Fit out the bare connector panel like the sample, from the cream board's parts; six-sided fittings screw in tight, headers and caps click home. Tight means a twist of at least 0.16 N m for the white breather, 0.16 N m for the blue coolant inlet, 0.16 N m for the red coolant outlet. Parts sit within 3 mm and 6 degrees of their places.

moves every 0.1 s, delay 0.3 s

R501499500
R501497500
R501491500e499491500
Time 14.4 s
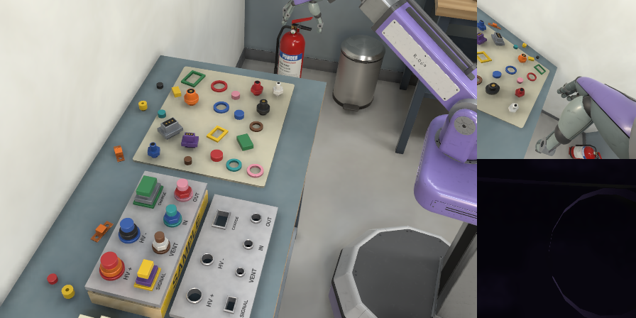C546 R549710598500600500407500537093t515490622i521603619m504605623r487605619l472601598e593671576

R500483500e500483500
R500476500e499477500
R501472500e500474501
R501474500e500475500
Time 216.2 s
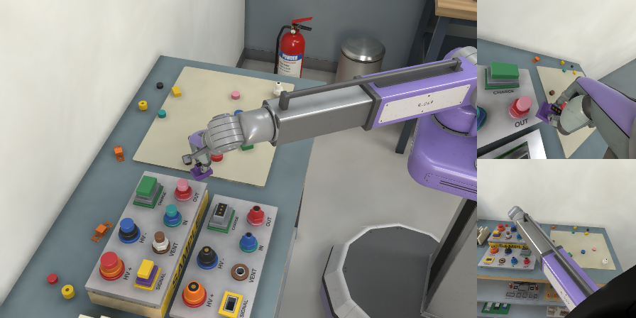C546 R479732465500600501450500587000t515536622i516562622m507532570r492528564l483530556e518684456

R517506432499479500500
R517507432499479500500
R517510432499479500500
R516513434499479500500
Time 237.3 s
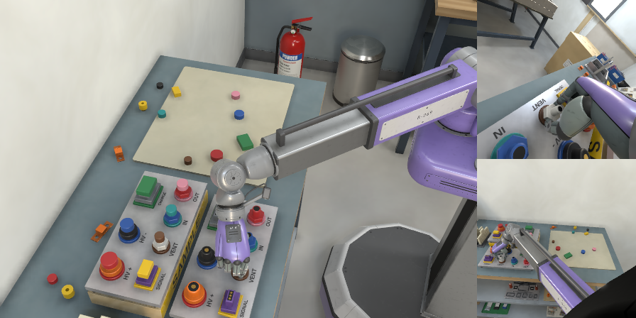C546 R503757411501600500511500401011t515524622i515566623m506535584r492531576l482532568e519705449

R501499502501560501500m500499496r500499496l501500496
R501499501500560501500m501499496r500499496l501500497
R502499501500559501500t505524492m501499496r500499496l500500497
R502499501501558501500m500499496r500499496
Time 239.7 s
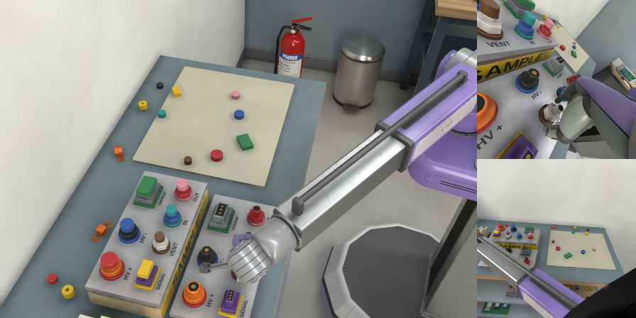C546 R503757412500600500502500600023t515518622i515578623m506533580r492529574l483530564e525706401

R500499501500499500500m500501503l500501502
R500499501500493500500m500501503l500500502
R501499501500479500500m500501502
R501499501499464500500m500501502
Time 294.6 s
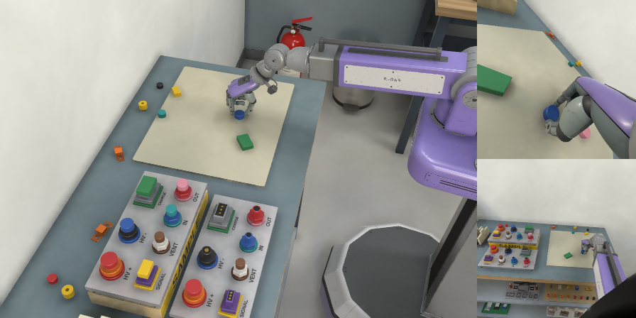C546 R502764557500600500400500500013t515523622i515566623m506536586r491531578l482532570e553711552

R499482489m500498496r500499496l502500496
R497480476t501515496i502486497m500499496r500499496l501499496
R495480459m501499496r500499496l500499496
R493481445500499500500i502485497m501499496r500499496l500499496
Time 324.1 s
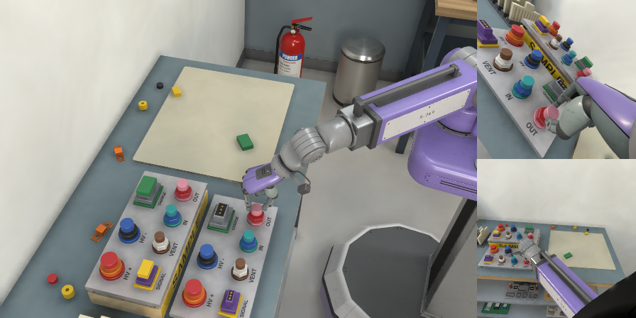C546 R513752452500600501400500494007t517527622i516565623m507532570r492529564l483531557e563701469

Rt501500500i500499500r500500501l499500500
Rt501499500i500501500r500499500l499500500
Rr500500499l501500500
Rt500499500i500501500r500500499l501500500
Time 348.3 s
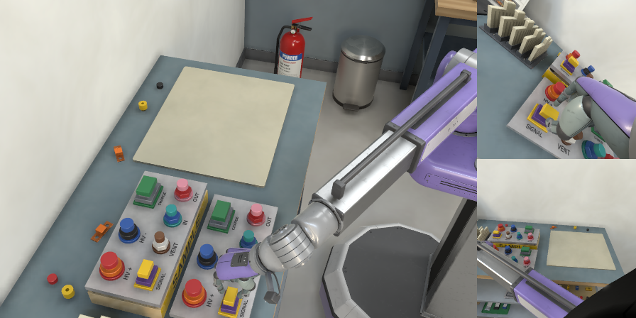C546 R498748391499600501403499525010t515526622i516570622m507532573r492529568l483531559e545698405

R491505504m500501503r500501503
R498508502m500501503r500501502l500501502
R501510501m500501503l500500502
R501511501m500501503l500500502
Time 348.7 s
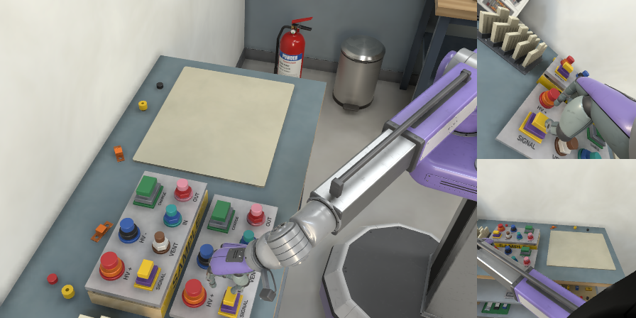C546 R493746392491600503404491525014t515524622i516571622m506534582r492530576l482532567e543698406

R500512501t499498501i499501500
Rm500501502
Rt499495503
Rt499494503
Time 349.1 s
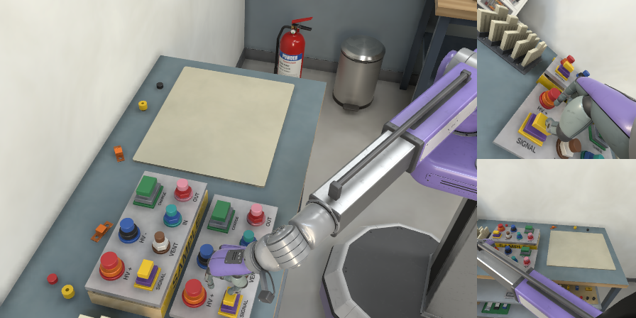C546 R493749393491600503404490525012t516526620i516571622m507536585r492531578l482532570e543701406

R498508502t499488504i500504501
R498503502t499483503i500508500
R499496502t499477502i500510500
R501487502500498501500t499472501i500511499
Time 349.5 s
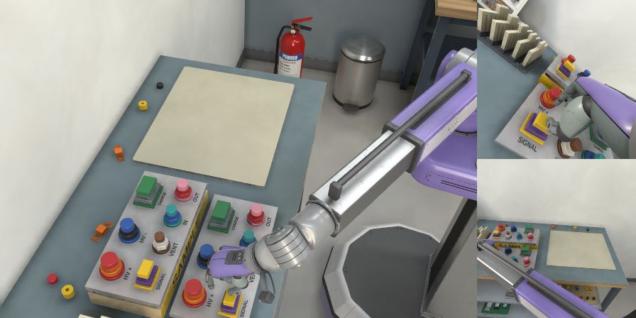C546 R493749392491600502404491525012t515527620i515572622m507536587r492531578l482532570e543701406

R505477504500495500500t499471498i500511499
R509465508500490499500t500488498i500511498
R513457511500486497500t501500500i500508499
R515453513499483496500t500506501
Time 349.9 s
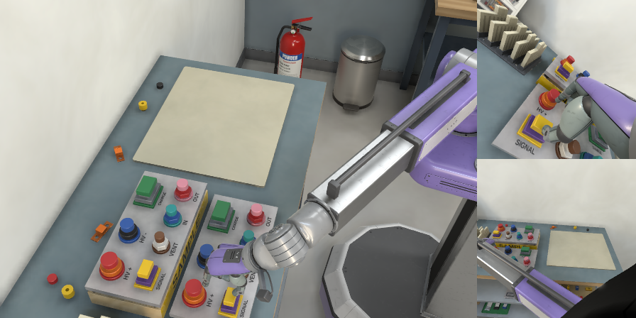C546 R492747393491600502403491525038t515507623i515583623m507537587r492531578l482532570e543699406

R515454513499482495500
R513462511500484496500t500502500
R511470509500487497500
R507481506500491497500
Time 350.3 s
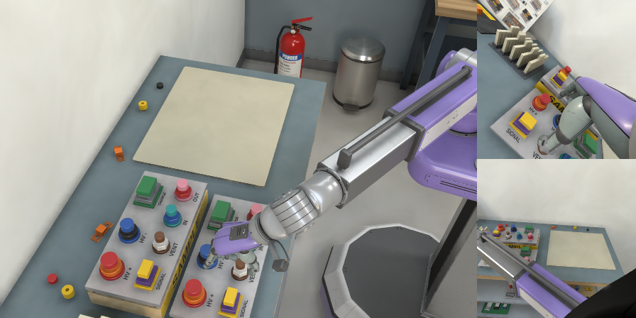C546 R497731396494600501400494506052t515498622i515594621m507537587r492531578l482532570e546684415

R505490504500495498500
R502495502
R501498502500499500500
hold
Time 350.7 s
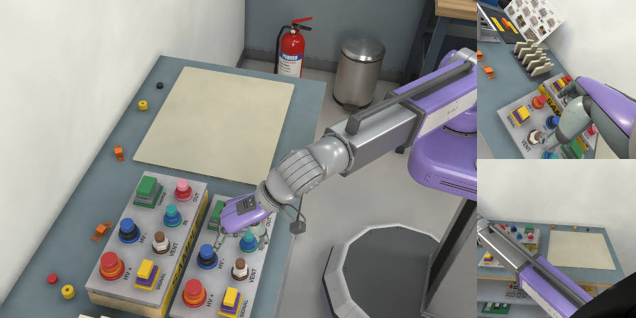C546 R502718400499600500401499487050t515500622i515594621m507537587r492531578l482532570e548672424

hold
hold
hold
hold
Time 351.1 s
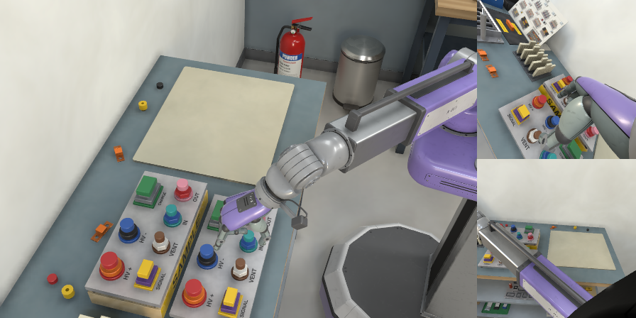C546 R502717400500600500401500485050t515500622i515594621m507537587r492531578l482532570e548671425

hold
hold
hold
hold
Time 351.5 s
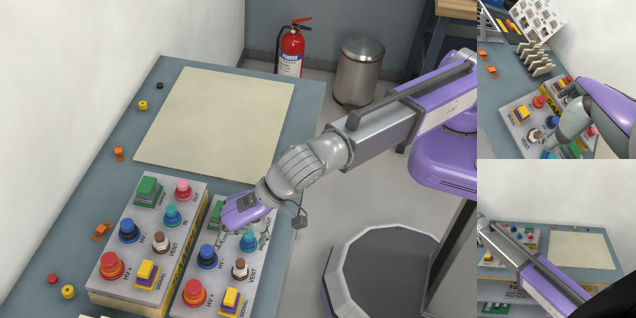C546 R502717400500600500401500485050t515500622i515594621m507537587r492531578l482532570e548671425

hold
hold
hold
hold
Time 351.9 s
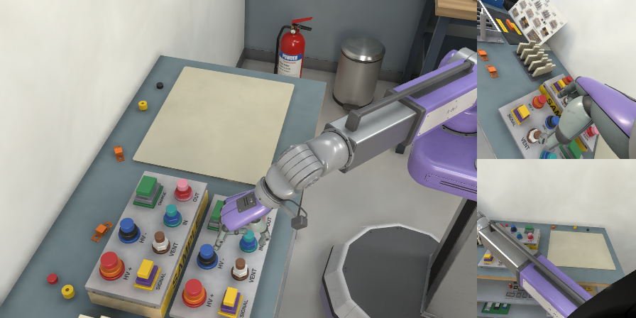C546 R502717400500600500401500485050t515500622i515594621m507537587r492531578l482532570e548671425

done
